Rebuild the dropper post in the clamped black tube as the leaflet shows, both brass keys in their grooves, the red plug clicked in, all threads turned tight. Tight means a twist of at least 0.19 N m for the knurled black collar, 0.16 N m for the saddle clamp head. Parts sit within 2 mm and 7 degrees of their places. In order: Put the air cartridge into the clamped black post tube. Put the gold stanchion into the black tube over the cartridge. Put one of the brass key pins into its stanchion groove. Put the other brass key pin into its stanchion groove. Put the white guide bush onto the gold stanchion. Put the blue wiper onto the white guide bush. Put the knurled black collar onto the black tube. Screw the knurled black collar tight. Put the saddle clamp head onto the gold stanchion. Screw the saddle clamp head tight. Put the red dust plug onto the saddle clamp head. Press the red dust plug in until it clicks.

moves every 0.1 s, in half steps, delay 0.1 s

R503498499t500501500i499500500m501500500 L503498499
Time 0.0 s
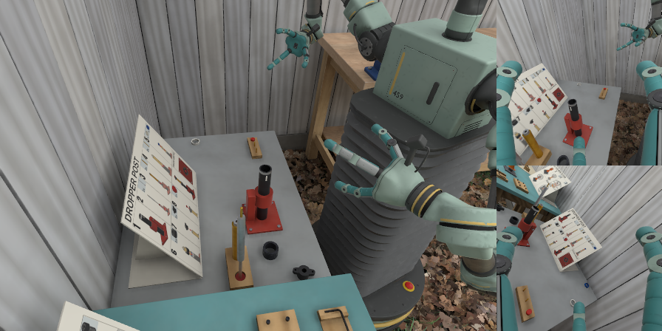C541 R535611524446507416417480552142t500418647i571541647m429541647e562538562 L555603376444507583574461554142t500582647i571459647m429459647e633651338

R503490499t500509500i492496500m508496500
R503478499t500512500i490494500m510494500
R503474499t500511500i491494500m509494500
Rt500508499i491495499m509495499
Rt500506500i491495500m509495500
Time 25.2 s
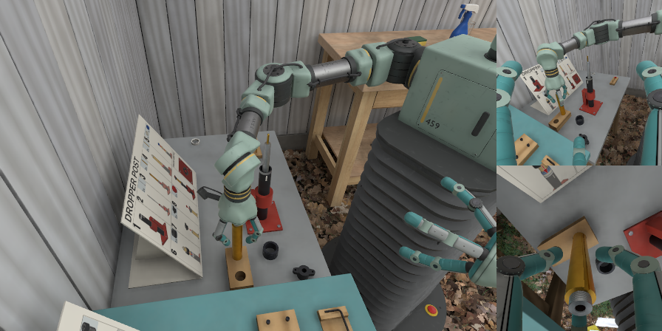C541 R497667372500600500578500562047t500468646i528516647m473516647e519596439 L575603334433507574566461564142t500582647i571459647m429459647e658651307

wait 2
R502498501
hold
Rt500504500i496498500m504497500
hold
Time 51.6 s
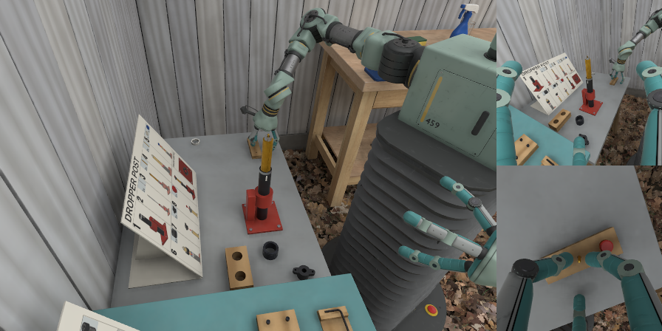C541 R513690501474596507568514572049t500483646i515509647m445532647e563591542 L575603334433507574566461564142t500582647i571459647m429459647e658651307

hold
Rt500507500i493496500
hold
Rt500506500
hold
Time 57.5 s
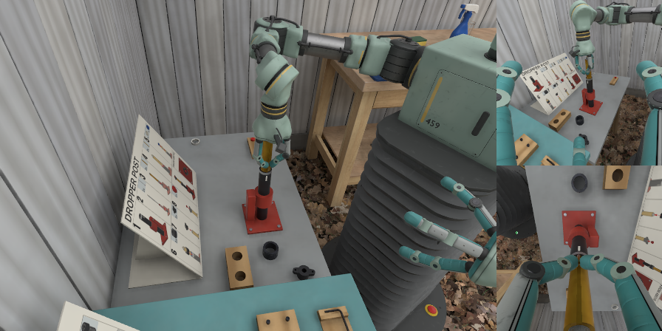C541 R516636408499600501406499535039t500490646i508505646m445532647e518579478 L575603334433507574566461564142t500582647i571459647m429459647e658651307

R497508515
R498510511
R501514506
R502516504
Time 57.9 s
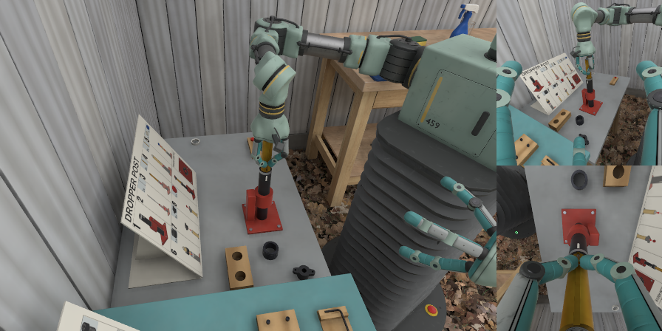C541 R516637410500600500406500535039t500490646i508505646m445532647e518580480 L575603334433507574566461564142t500582647i571459647m429459647e658651307

R504516505
hold
hold
hold
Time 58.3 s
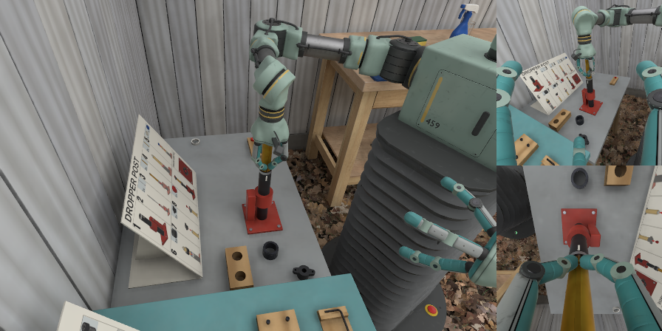C541 R516640410500600500406500535039t500490646i508504646m445532647e518582481 L575603334433507574566461564142t500582647i571459647m429459647e658651307

hold
R502500501t500491500i506504500
Rt500492498
Rt500492498i506504500
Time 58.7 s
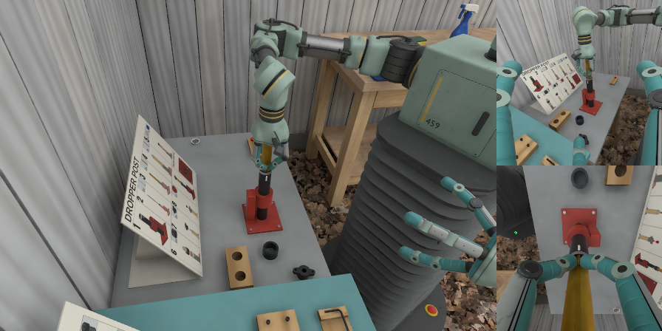C541 R516640410500600500406500535044t500485646i510505646m445532647e518582481 L575603334433507574566461564142t500582647i571459647m429459647e658651307

Rt500497500i505503500
Rt500500502i502501500
Rt500502502
hold
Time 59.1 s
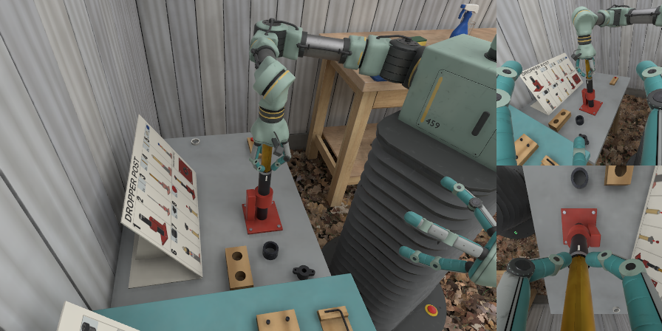C541 R516640410500600500406500535051t500481646i516509646m445532647e518582481 L575603334433507574566461564142t500582647i571459647m429459647e658651307

Ri499500501
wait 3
R502484504t500484501i514508500m526484500
R501468506
R500440507t500488500
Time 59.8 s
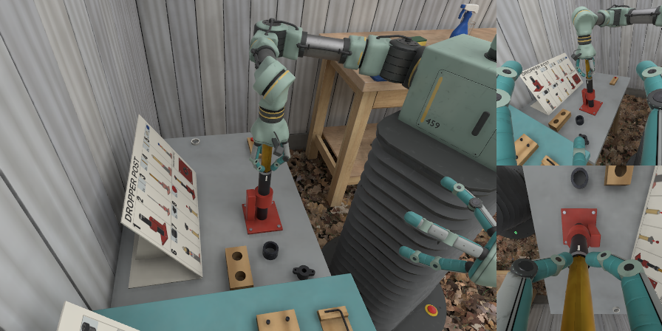C541 R516640410500600500406500535049t500479647i517510647m450529647e518582481 L575603334433507574566461564142t500582647i571459647m429459647e658651307

R501414506m509495499
R502390504
R503374502
R503374502
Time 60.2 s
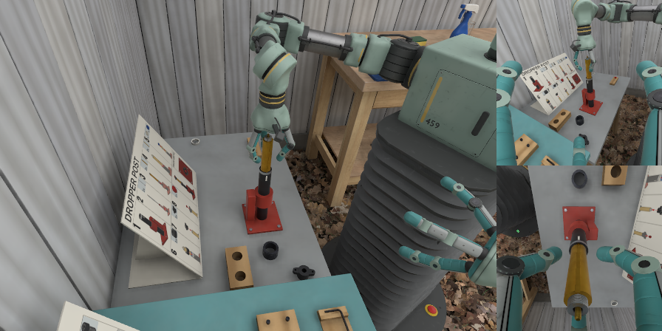C541 R515629411500600500406500535050t500467647i529517647m471516647e519576481 L575603334433507574566461564142t500582647i571459647m429459647e658651307

R503382502
R502406501
R502430501
R502458501
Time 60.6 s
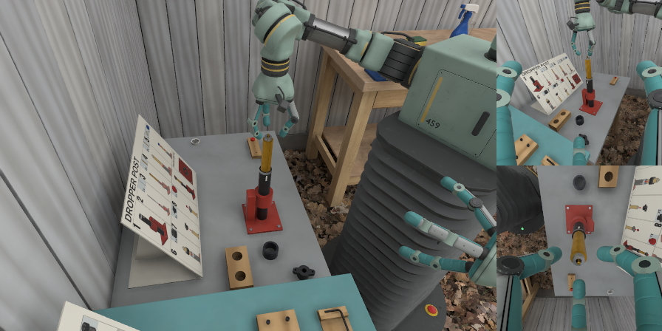C541 R516612411500600500406500535050t500467647i529517647m471516647e521564481 L575603334433507574566461564142t500582647i571459647m429459647e658651307

hold
hold
hold
hold
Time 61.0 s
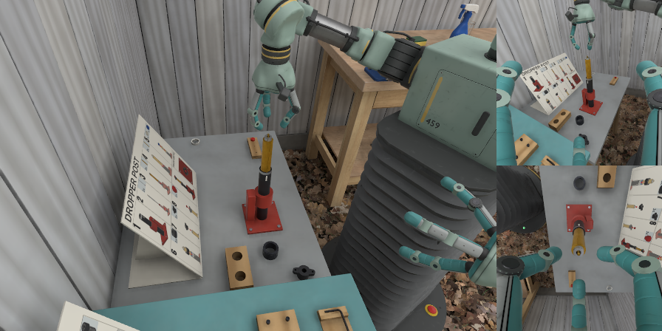C541 R515605411500600500406500535050t500467647i529517647m471516647e522561480 L575603334433507574566461564142t500582647i571459647m429459647e658651307

B499497502
B498489509
B496476519
B494463529
B492452537
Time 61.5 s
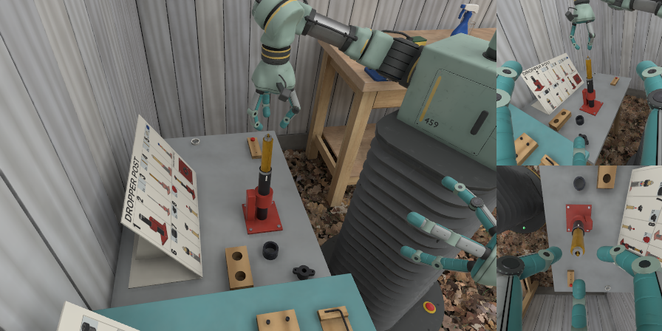C541 R515605410500600500405499533050t500467647i529517647m471516647e519561481 L576603335431506572565460565142t500582647i571459647m429459647e659651311

B492443544
B491437549
R501498498 B491433552
B490432553
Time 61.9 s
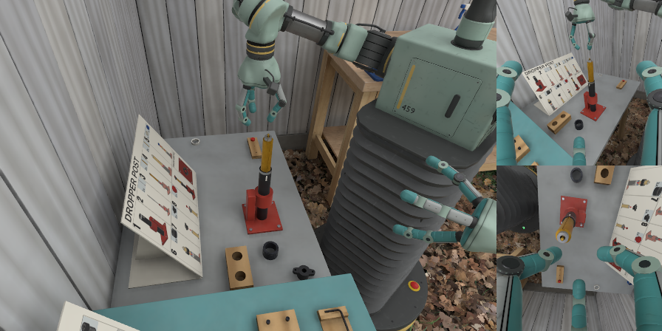C541 R506605416500600500402500521050t500467647i529517647m471516647e503561485 L576603348423507564557461572142t500582647i571459647m429459647e662651333

B491434552
B491439548
B492447542
B493456534
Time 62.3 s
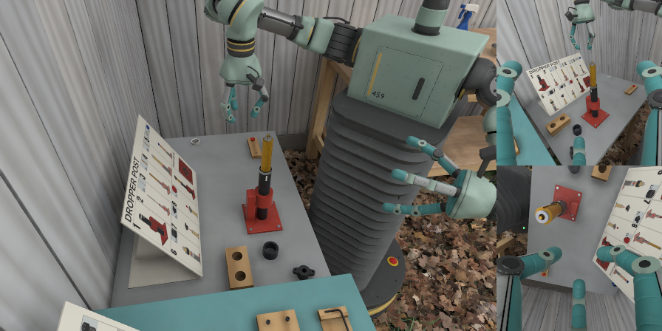C541 R497605419500600500400500509050t500467647i529517647m471516647e483561487 L575603361416507554547461579142t500582647i571459647m429459647e663651360

B495468525
B497480515
hold
hold
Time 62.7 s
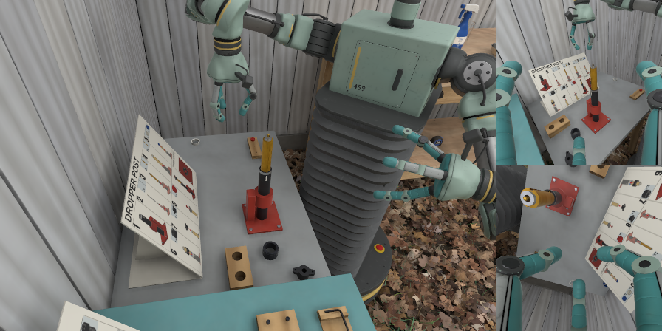C541 R490606421500600500400500499050t500467647i529517647m471516647e472561486 L573603370411507545539461583142t500582647i571459647m429459647e661651374

hold
hold
hold
R493508517499502502500t500499500i501500500m499501500
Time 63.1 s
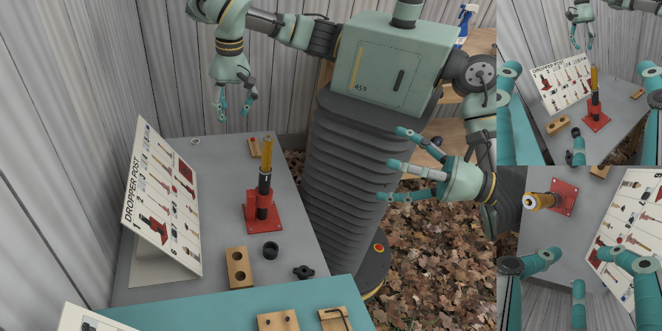C541 R491605420500600500400500499050t500467647i529517647m471516647e472561487 L574603369411507545539460583142t500582647i571459647m429459647e661651374

R490520529498504503500 L501498503
R484540552497508508500
R477558574495512511500
R468576597493516514500
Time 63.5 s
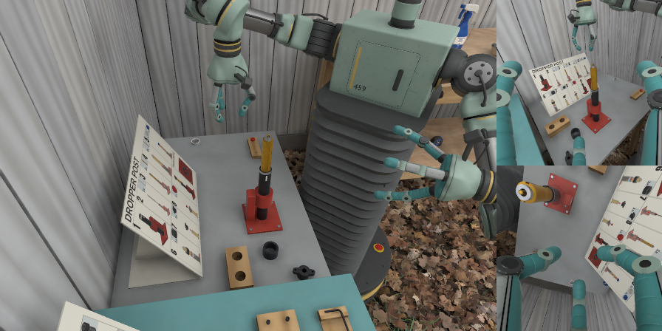C541 R489607423499600499400499500051t500466647i529517647m471517647e471563491 L573603370411507545539461583142t500582647i571459647m429459647e661651374

R461588611492520516500
R458594619492520516500
R457596621493520514500
R461596618494520513500
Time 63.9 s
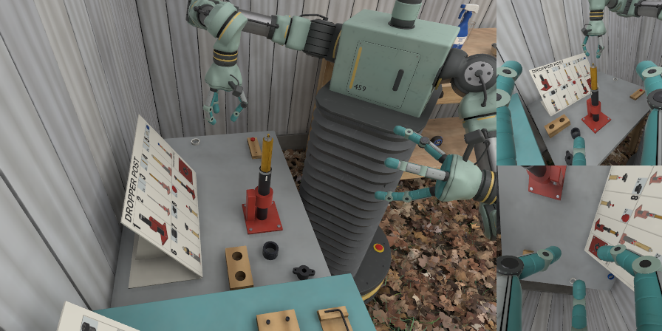C541 R483621440490599495401490511052t500466647i530517647m470517647e468573509 L574603370411507545539461583142t500582647i571459647m429459647e661651374

R460594616494520513500
R461592614497520512500
R463590612497518512500
R462588610498518511500
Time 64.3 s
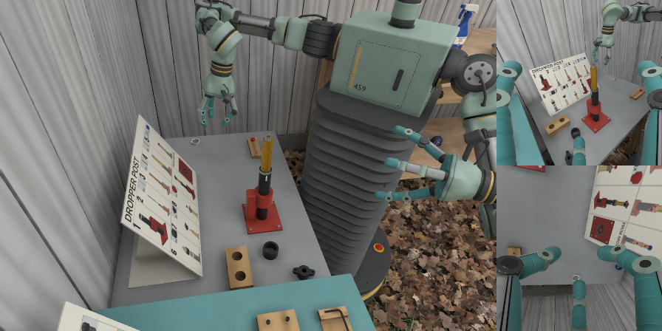C541 R477635456483598494403485521052t500466647i530517647m470517647e472583531 L574603370411507545539461583142t500582647i571459647m429459647e661651374

R463586608499518509500
R463584605500518507500
R464582603500518507500
R465582602501518506500
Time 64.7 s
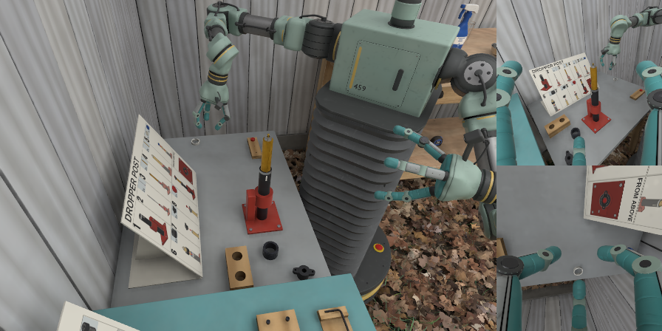C541 R470651475477597495407480532052t500466647i530517647m470517647e480589548 L574603370411507545539461583142t500582647i571459647m429459647e661651374

R465580602501518506500
R466578600502518504500e548510557
R465576597502516504500e544512549
R468574594502516504500
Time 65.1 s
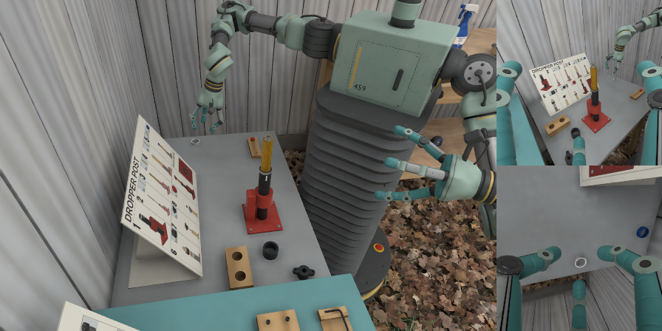C541 R463664491474597498412477541052t500466647i530517647m470517647e489590560 L574603370411507545539461583142t500582647i571459647m429459647e661651374

R469570588502514504500
R476560575502512504500
R481544557503510502500
R489524534
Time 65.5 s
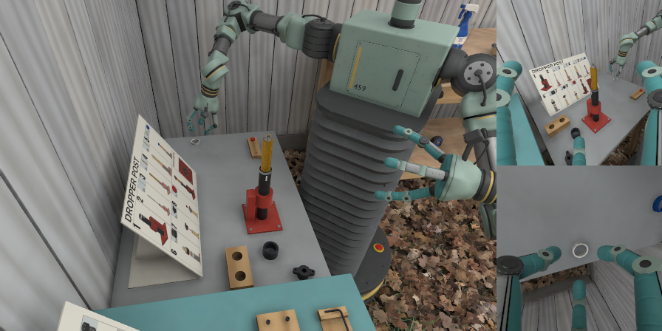C541 R458676505472596501416475547052t500466647i530517647m470517647e494592566 L573603370411507545539461583142t500582647i571459647m429459647e661651374

R496510517
hold
hold
hold
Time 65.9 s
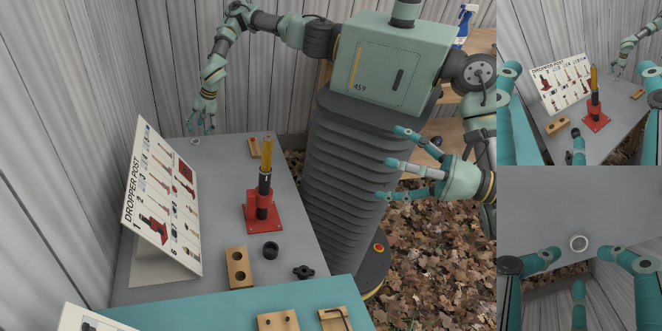C541 R456680510472596503417474550052t500466647i530517647m470517647e495592567 L573603370411507545539461583142t500582647i571459647m429459647e661651374

hold
hold
R503496499
R504496498
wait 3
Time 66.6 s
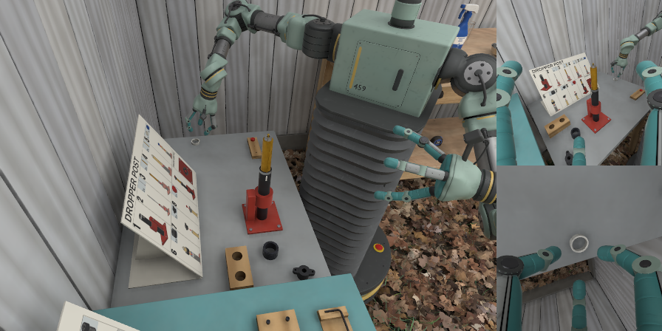C541 R457680509472596503417474550052t500466647i530517647m470517647e495592567 L573603370411507545539461583142t500582647i571459647m429459647e661651374

hold
R496504502499500494500
R489512502498500484500
R478528504497500469500
R471540504496500459500
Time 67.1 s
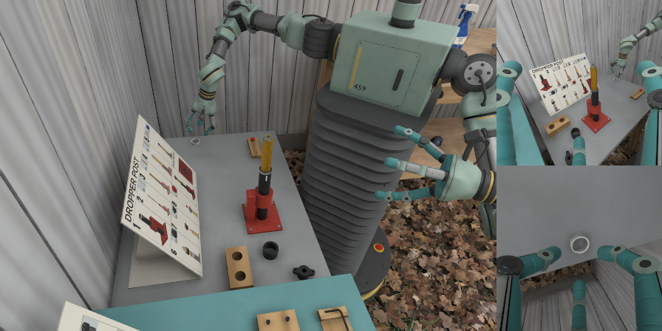C541 R456681510476597502416478550052t500466647i530517647m470517647e494592566 L574603370411507545539461583142t500582647i571459647m429459647e661651374

R469554503494500459500
R474562502495500468500
R484558502496502481500
R494546501
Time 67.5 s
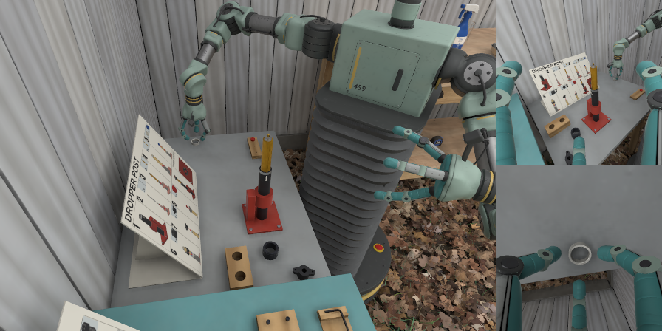C541 R452690510497600500413498550052t500466647i530517647m470517647e488592559 L573603370411507545539461583142t500582647i571459647m429459647e661651374

R502528501
R503512502500500500500
hold
hold
